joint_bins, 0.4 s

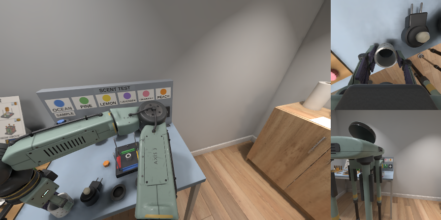R joints 20 108 -78 125 108 -94 137, 502 258 44, 9 -6 -99, -49 -87 0, 51. Torso joints 544. Base. Camera 242 -28 498, 82 -27 -51, -31 -95 0

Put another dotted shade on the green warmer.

147 133 156 111 144 106 98 100 128 128 128 128
